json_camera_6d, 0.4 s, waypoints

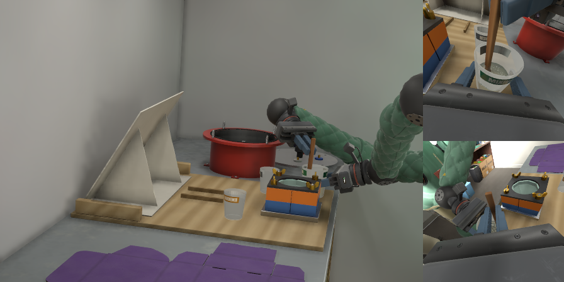R 284 27 2040, 33 56 -76, -92 2 -38, 11. L 294 121 2064, -91 19 36, 33 -17 93, 68. Base. Camera 576, 7 -98 -21
{"right": {"position": [0.284, 0.027, 2.040], "rotation": [0.202, -0.827, -0.524, -0.923, 0.017, -0.383], "gripper": 0.011}, "left": {"position": [0.294, 0.121, 2.064], "rotation": [-0.243, -0.966, -0.094, 0.328, -0.173, 0.929], "gripper": 0.068}, "base": [0.000, 0.000, 0.000]}

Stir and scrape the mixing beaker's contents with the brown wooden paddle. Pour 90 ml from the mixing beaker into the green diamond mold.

{"right": {"position": [0.302, 0.017, 2.094], "rotation": [0.206, -0.825, -0.526, -0.924, 0.013, -0.382], "gripper": 0.000}, "left": {"position": [0.295, 0.120, 2.064], "rotation": [-0.240, -0.966, -0.092, 0.328, -0.170, 0.929], "gripper": 0.064}, "base": [0.000, 0.000, 0.000]}
